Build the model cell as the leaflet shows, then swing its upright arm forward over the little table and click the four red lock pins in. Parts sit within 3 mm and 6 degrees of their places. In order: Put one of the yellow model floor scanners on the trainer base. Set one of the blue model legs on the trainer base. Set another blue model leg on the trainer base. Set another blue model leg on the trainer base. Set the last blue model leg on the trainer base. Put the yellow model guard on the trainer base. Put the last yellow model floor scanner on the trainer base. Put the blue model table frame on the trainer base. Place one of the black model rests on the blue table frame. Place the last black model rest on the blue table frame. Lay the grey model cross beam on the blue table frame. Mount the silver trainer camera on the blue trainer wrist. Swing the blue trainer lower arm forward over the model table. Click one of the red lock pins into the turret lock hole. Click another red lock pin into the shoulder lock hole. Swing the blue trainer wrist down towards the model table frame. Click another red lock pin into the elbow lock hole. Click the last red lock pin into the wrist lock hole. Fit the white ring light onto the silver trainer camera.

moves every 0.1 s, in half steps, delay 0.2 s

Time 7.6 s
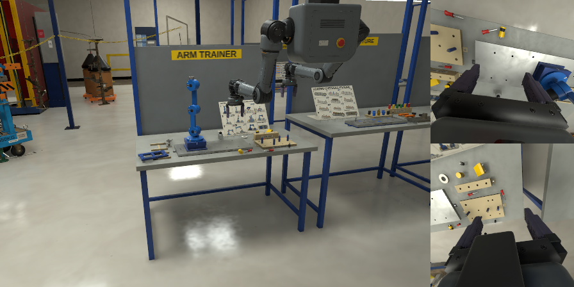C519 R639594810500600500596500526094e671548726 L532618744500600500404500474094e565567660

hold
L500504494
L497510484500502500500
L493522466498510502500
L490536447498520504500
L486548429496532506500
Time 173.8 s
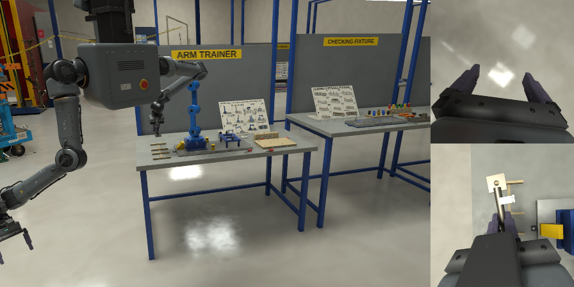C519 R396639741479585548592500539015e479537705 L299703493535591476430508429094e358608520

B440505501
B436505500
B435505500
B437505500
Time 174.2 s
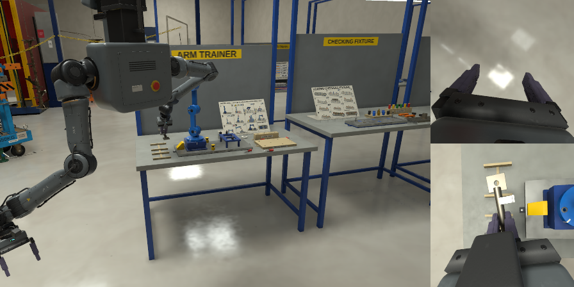C519 R414639723479585548592500539015e497537687 L317703475535591476430508429094e377608502

B441505501
B447504501
B455503500
B464503500
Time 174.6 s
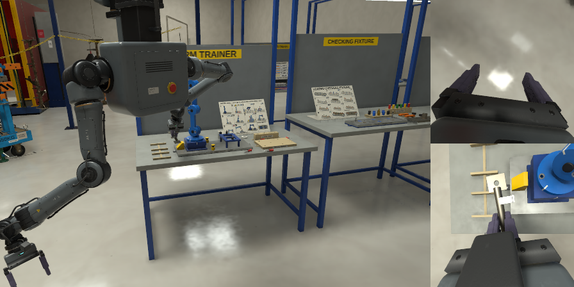C519 R434639704479585548592500540015e516537669 L337703456535591476430508429094e397608483

B475502500
B486501500
B495498500
B495491500
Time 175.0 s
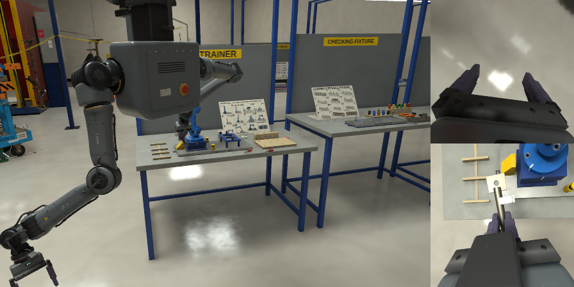C519 R445640693479585548592500540015e525537661 L348703445535590476430508429094e406608475

B488481500
B479471499
B472463499
B467456499
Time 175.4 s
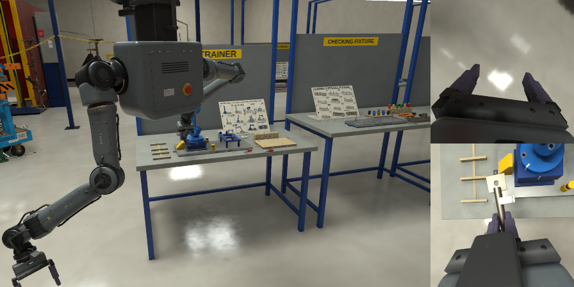C519 R450639696479585548592501540015e534537663 L353703448535591476430508429094e414608478

B465451499
B464449499
B464449499
B465452499
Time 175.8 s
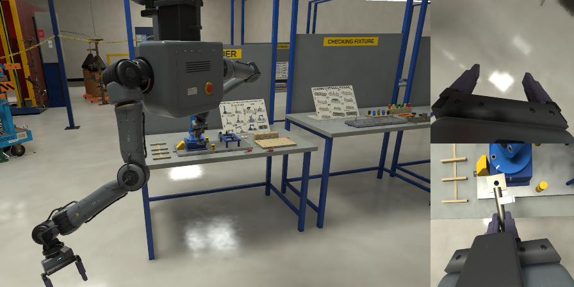C519 R475639702479585548592500539015e559537670 L377703455535591476430508429094e438608485

B469457499
B474463499
B480471499
B487481499
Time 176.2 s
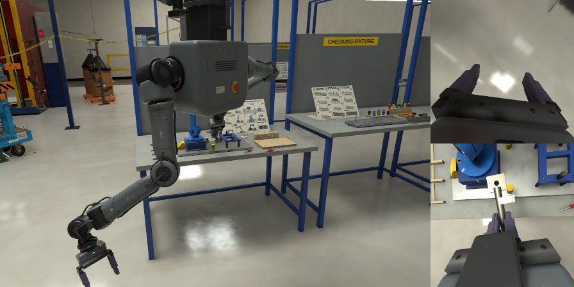C519 R500639709479585548592500539015e582537676 L402703462535590476430508429094e461608491

B494492500
R494500498 B500495500
B506488500
B511477500
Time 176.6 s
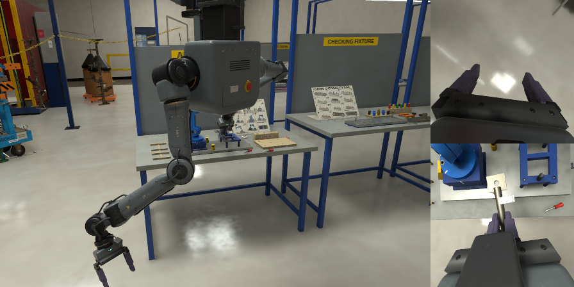C519 R509639711479585548592500539015e589536678 L410703464535591476430508429094e468608493

B515466500
B518457500
B521451500
B524446500
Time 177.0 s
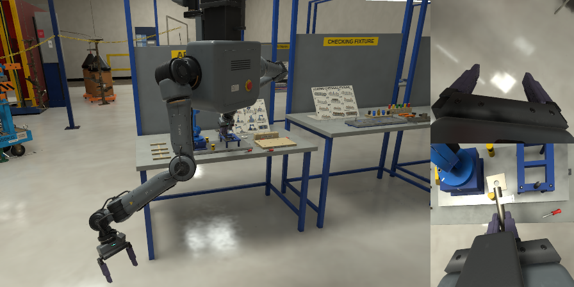C519 R512639723479585548592500539015e592537692 L413703476535591476430508429094e471608508

B526442500
B526440500
B526441500
B525444499
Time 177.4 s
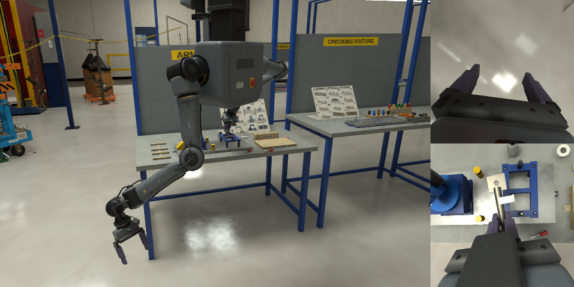C519 R519639749479585548592500539015e600537718 L420703502535591476430508429094e479608534

B523448499
B520454500
B516462500
B512472500
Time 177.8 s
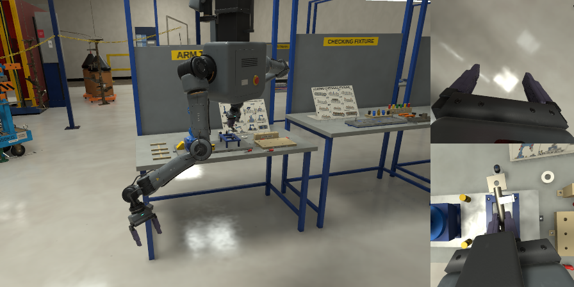C519 R526639775479585548592500539015e607537743 L427703528535591476430508429094e485608558

B508481500
B504492500
hold
hold
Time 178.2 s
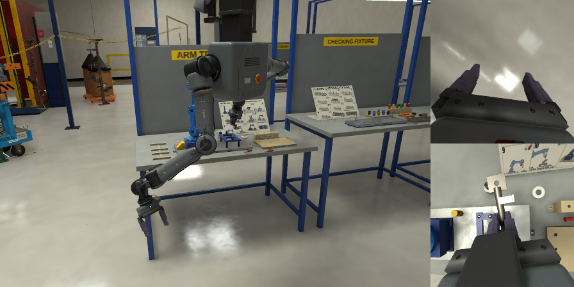C519 R530639787479585548592500539015e610537752 L431703540535591476430508429094e488608568

hold
hold
hold
hold
